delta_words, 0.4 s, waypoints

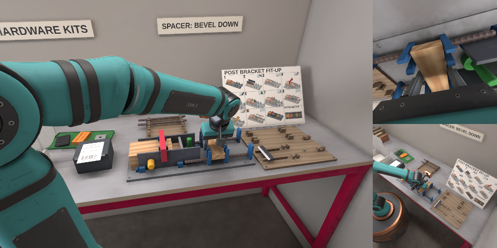R 97 468 660, -6 95 32, -99 0 -17, 57. Camera 510, -1 49 87, 100 2 0

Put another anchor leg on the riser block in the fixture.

R left 47 up 92 away 61 tipaway 1 cw 23 tipleft 7
